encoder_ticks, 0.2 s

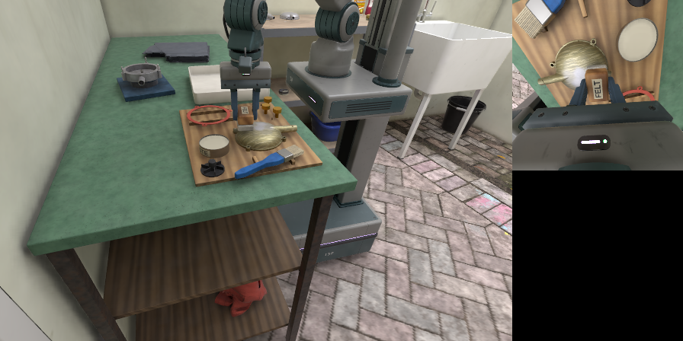R joints -27 31 15 109 -12 41 -33, 434 300 891, 0 0 -100, 99 -14 0, 37. Torso joints 495. Base. Camera 577 917 1195, -22 -77 -60, -97 25 3
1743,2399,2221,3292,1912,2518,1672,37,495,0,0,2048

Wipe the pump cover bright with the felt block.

1706,2427,2218,3242,1906,2540,1705,27,495,0,0,2048
